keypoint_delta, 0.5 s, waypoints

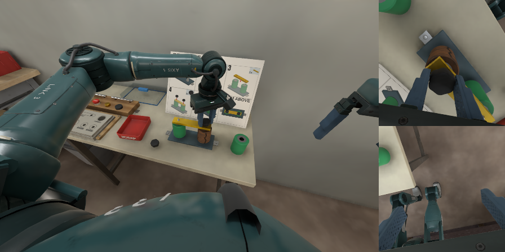R 351 223 177, 0 100 -1, 96 0 -27, 110. L 62 351 361, 0 100 0, -93 0 -36, 34. Base. Head 16 46. Camera 471, 0 72 69, 100 0 0

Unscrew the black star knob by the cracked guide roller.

R500500499500500502500501502 L499500500550499499453499502 B500500500 E500500
